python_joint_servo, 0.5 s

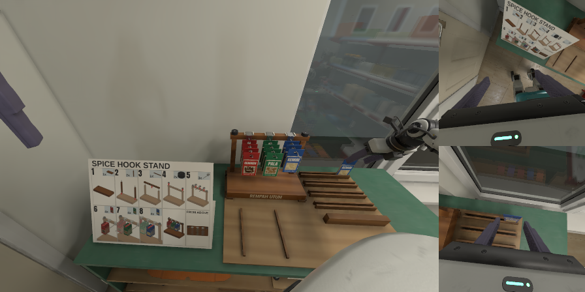R joints 120 108 -118 61 -91 58 -14, 289 -834 929, 41 -26 -87, -54 -84 0, 67. L joints 149 25 -119 81 141 -101 47, 414 151 1279, 0 0 -100, 0 -100 0, 128. Torso joints 400. Base. Head -30 36. Camera 146 -44 1385, 70 -41 -59, -50 -87 0
right.servo_j([2.086, 1.885, -2.054, 1.060, -1.590, 1.012, -0.249])
right.gripper.move(0.067)
left.servo_j([2.603, 0.437, -2.076, 1.422, 2.453, -1.756, 0.825])
left.gripper.move(0.128)
torso.move(0.400)
base.move(0.000, 0.000, 0.000)
head.move(-0.525, 0.628)

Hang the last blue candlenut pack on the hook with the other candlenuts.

right.servo_j([2.163, 1.764, -2.377, 0.897, -1.351, 0.844, -0.337])
head.move(-0.523, 0.628)
